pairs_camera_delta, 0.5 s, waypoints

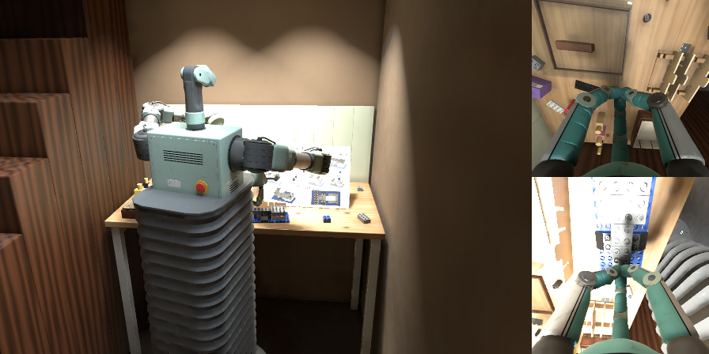R -40 115 1823, 1 94 34, -47 31 -83, 0, tips 0 -5 146, 5 4 147, -5 4 146. L -239 -45 2000, 1 94 35, 49 30 -82, 0, tips 0 8 146, 8 -3 147, -5 -4 147. Base. Camera 810, -1 -94 -34

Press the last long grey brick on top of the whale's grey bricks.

R: position x=+0 y=-2 z=-1 grip=+44 thumb thumb_x=+0 thumb_y=+28 thumb_z=-20 index index_x=-35 index_y=-21 index_z=-34 middle middle_x=+33 middle_y=-20 middle_z=-32 | L: position x=+0 y=+0 z=+0 rotation rx=+0.0 ry=+0.0 rz=+0.0 thumb thumb_x=+0 thumb_y=-4 thumb_z=-1 index index_x=-5 index_y=+3 index_z=-3 middle middle_x=+4 middle_y=+2 middle_z=-2 | base forward=+0 left=+0 turn_left=+0.0
